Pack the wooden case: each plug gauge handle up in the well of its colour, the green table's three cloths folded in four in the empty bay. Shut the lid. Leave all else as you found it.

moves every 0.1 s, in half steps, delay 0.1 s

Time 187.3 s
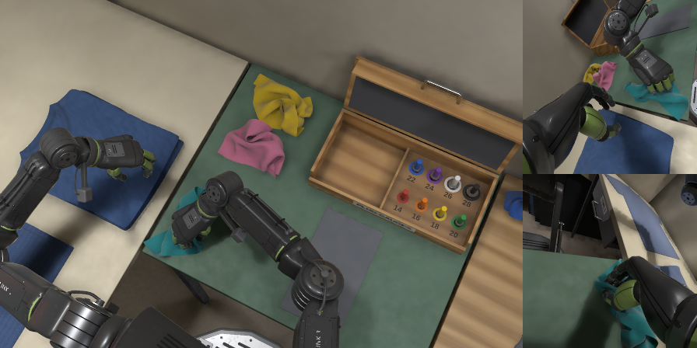C569 R437879348498600500412498452004t516540622i521558624m504559624r487558622l472559609e508823308 L408841377500600500405500468035t515478625i524429625m507428625r490460566l478461560e337820322

R503500498r500498500l500498500
Ri500484494m500493497
Rt503523488i500483494r500498500l501498500
Rm500492497r500498500
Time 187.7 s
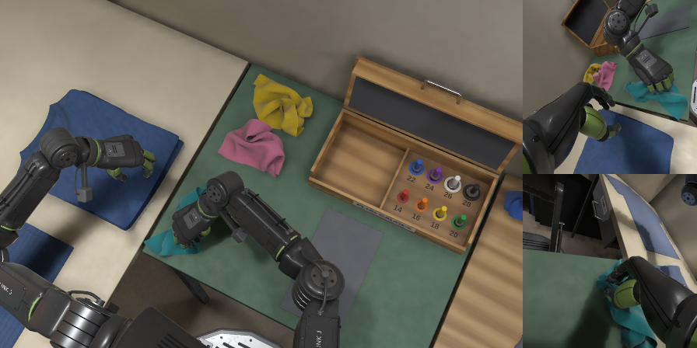C569 R438878348498600500412499452000t516545620i521559624m504557624r487556622l472558609e508823308 L408841377500600500405500468035t515478625i524429625m507428625r490460566l478461560e337820322

Rt503523488i499482493l500498500
Rt503524487m500492497r500498500
hold
R501496497i500481492m501492497l500499500
R503496498m501492497
R505492497r500499500
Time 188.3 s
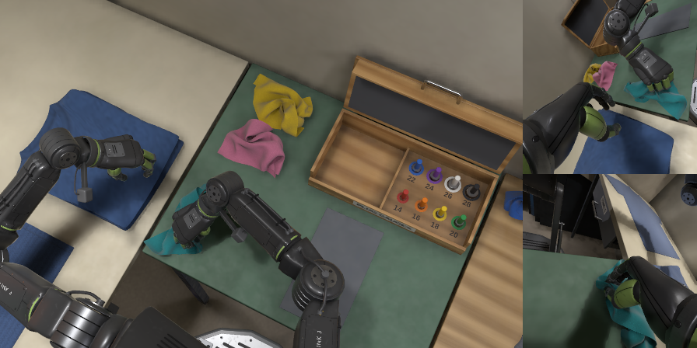C569 R438878348498600500412499452000t516545621i520558625m504556624r487553622l472555609e509823308 L408841377500600500405500468035t515478625i524429625m507428625r490460566l478461560e337820322

R507486495t503524487m500492496l500499500
R507480495
R508480494r500499500
R508480494
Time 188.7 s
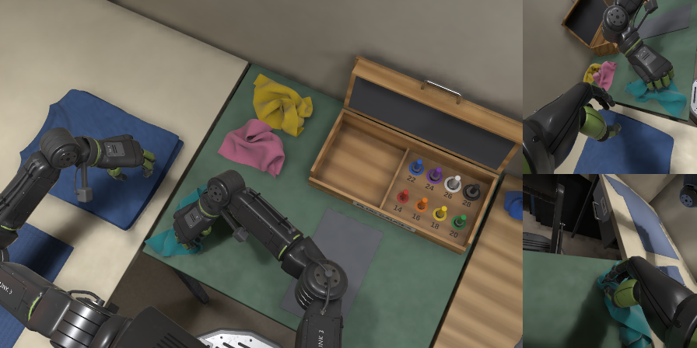C569 R439876348499600500412499452000t517547620i525558625m504555624r487552622l472554609e510822308 L408841377500600500405500468035t515478625i524429625m507428625r490460566l478461560e337820322

R507480495i495481492
R505482497
R505486497
Rm501492497
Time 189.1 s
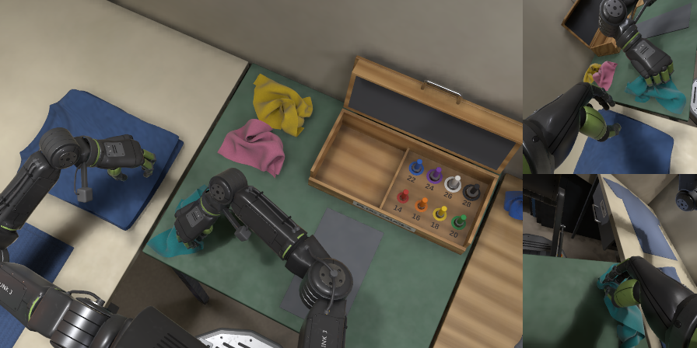C569 R440873347499600500412499452000t516547620i524558625m504555624r487552622l472554609e512821309 L408841377500600500405500468035t515478625i524429625m507428625r490460566l478461560e337820322

R503496498l501499500
hold
hold
Ri497480492m501492496r500499500
hold
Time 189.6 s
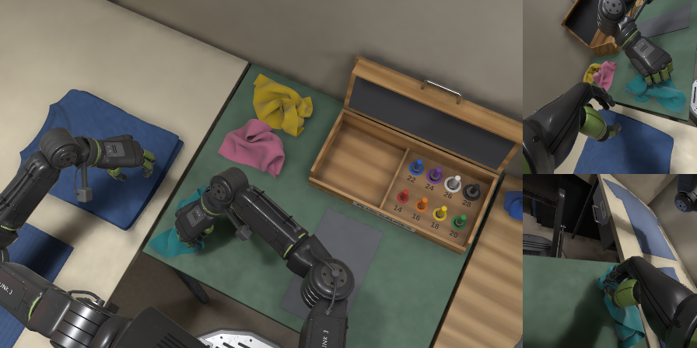C569 R441871347499600500412499452000t516547620i523558625m504554624r487552622l473553609e513820309 L408841377500600500405500468035t515478625i524429625m507428625r490460566l478461560e337820322

R503492498500502500500t503524487
R508484497500506500500e511482505
R515474497500510500500m500491496e526476502
R522466497500514500500i495480491l500499500e534472501
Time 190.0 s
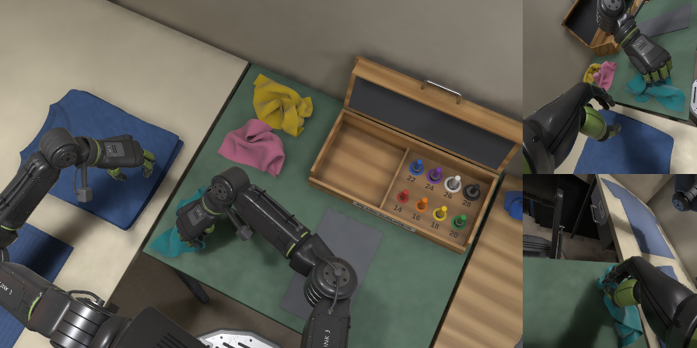C569 R442869347499600500411499455000t517547621i525558626m504555625r487551622l473553609e514819309 L408841377500600500405500468035t515478625i524429625m507428625r490460566l478461560e337820322

R528456498500518500500t503525486r500499500
R533448499500522500500i495479491
R534444501499524503500
R536444500499524503500
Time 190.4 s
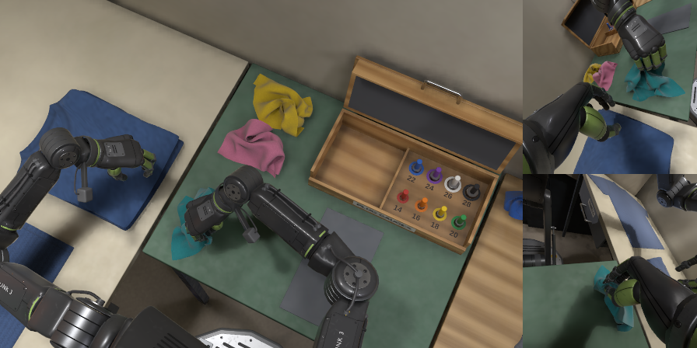C569 R447861347499600500406499466000t516547621i523558626m503554625r487550622l473552609e524813308 L408841377500600500405500468035t515478625i524429625m507428625r490460566l478461560e337820322

R536444500499524503500m501491496
R536444500499524503500
R537444501499524503500l500499500
R537446501499524503500i497478491
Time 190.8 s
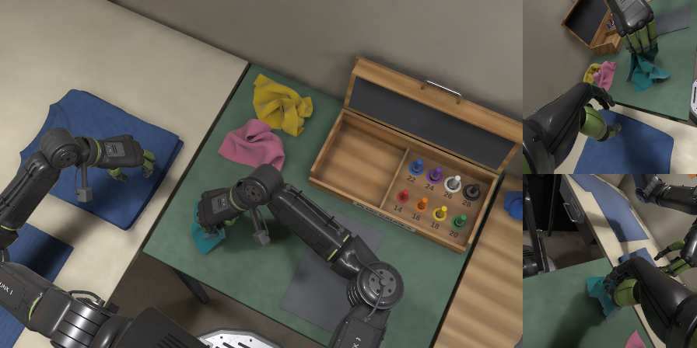C569 R456848348497600500401497486000t516547621i523558626m503554625r487550622l473552609e535808305 L408841377500600500405500468035t515478625i524429625m507428625r490460566l478461560e337820321

R538446503501524504500
R538446503501524504500t504526486r500499500
R538446503501524504500m502490495
R538446503502524506500i496478490
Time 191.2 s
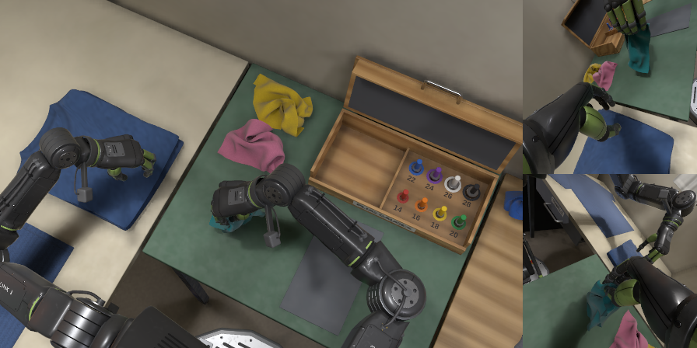C569 R464837349494600501400494505000t516547621i523558626m503554625r487550622l473551609e543804300 L408841377500600500405500468035t515478625i524429625m507428625r490460566l478461560e337820321

R538446503502524506500
R538444503502526506500t503527485
R538444503502526506500
R540446502501524504500
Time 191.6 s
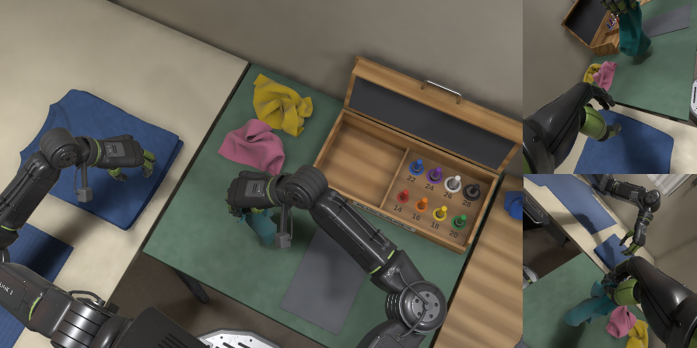C569 R472825351490599504403490524000t517547622i527557626m505554626r487549622l473551609e551799295 L408841377500600500405500468035t515478625i524429625m507428625r490460566l478461560e337820321

R537446501501524504500l500499500
R537446501502524506500e523468477
R536448502502522506500
R534454501501520504500
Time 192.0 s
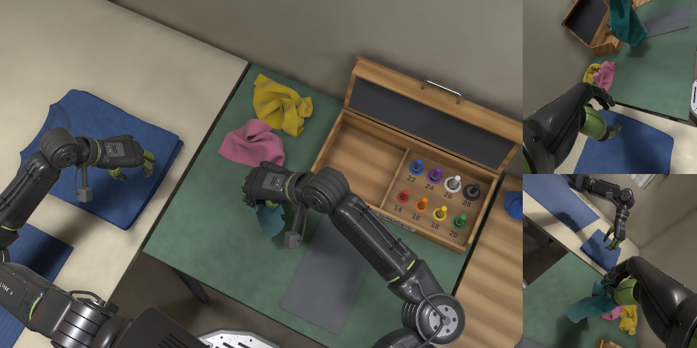C569 R480813352487599507410486541000t517547622i527557626m505555626r487549622l472550609e557793289 L408841377500600500405500468035t515478625i524429625m507428625r490460566l478461560e337820321

R527462501501518504500
R519474499499512503500
R512484499501508502500
R506490498
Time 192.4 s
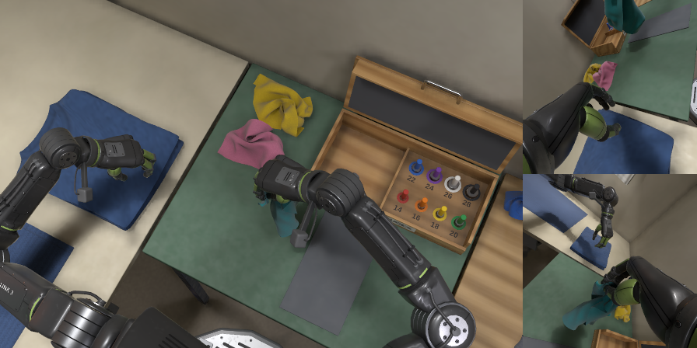C569 R485807352486599508415483550000t517547622i527557626m505555626r487549622l472550609e560790286 L408841377500600500405500468035t515478625i524429625m507428625r490460566l478461560e337820322

hold
hold
hold
hold
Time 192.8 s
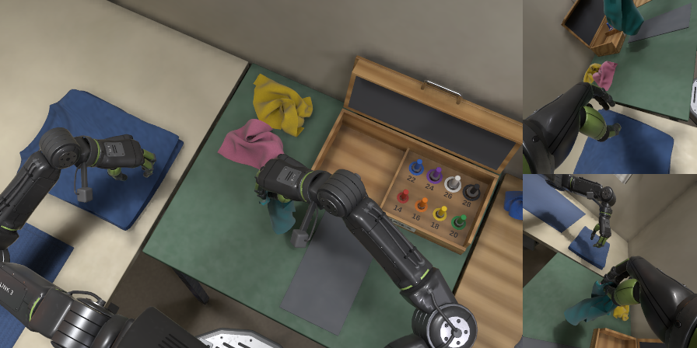C569 R485806353485599509416483551000t517547622i527557626m505555626r487549622l472550609e561789285 L408841377500600500405500468035t515478625i524429625m507428625r490460566l478461560e337820322

hold
hold
hold
hold
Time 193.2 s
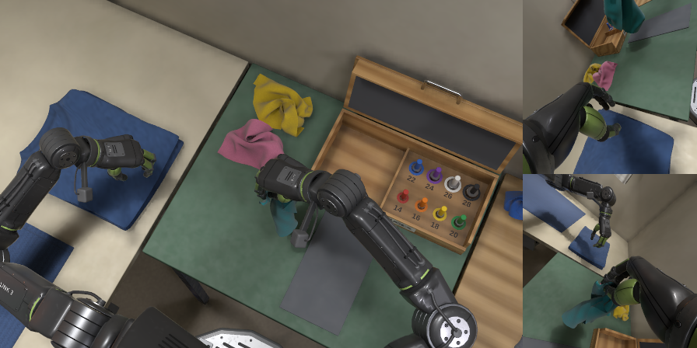C569 R485806353485599509416483551000t517547622i527557626m505555626r487549622l472550609e561789285 L408841377500600500405500468035t515478625i524429625m507428625r490460566l478461560e337820322

hold
hold
hold
hold
